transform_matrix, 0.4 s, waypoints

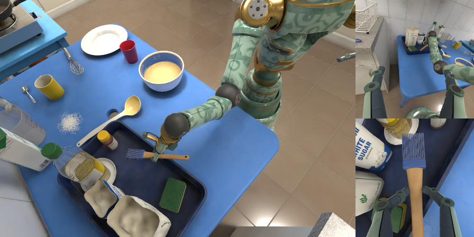R 451 -497 818, 18 -50 -85, -97 7 -24, 15, tips 0 -12 96, 0 14 96. L 342 14 1052, 41 -83 -38, -86 -49 16, 83, tips 0 50 96, 0 -49 97. Camera 651 -370 1397, -50 -7 -86, -2 100 -7
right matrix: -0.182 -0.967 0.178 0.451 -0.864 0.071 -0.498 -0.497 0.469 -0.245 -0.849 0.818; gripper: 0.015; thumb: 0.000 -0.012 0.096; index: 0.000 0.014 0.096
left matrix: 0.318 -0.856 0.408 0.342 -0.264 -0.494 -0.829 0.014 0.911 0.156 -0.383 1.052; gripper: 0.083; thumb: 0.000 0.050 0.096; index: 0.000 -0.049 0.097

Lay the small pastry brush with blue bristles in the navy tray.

right matrix: -0.362 -0.917 0.165 0.455 -0.821 0.230 -0.523 -0.571 0.442 -0.325 -0.836 0.798; gripper: 0.000; thumb: 0.000 0.004 0.088; index: 0.000 -0.011 0.083
left matrix: 0.317 -0.856 0.409 0.342 -0.264 -0.494 -0.829 0.013 0.911 0.155 -0.382 1.052
